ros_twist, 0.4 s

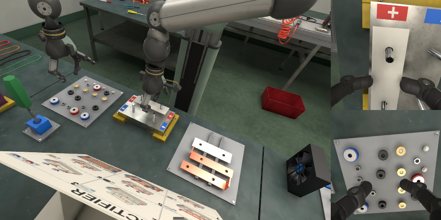R 558 -319 107, 0 0 -100, -100 0 0, 39, tips 0 -29 145, 23 103 129, 0 28 147, -23 103 129. L 481 -3 55, 0 0 -100, 100 1 0, 33, tips 0 27 129, 23 -92 138, 0 -24 130, -23 -92 138. Base. Camera 903 200 517, -66 -23 -72, -44 89 12

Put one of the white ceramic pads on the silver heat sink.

right_twist: {linear: {x: 0.000, y: 0.000, z: 0.000}, angular: {x: 0.00, y: 0.00, z: 0.00}}
right_gripper: {position: 0.039}
right_thumb: {thumb_x: 0.000, thumb_y: 0.000, thumb_z: 0.000}
right_index: {index_x: 0.000, index_y: 0.000, index_z: 0.000}
right_middle: {middle_x: 0.000, middle_y: 0.000, middle_z: 0.000}
right_ring: {ring_x: 0.000, ring_y: 0.000, ring_z: 0.000}
left_twist: {linear: {x: 0.000, y: 0.000, z: -0.023}, angular: {x: 0.00, y: 0.00, z: 0.00}}
left_gripper: {position: 0.018}
left_thumb: {thumb_x: 0.000, thumb_y: 0.000, thumb_z: 0.000}
left_index: {index_x: 0.000, index_y: 0.000, index_z: 0.000}
left_middle: {middle_x: 0.000, middle_y: 0.000, middle_z: 0.000}
left_ring: {ring_x: 0.000, ring_y: 0.000, ring_z: 0.000}
cmd_vel: {linear: {x: 0.000, y: 0.000}, angular: {z: 0.000}}
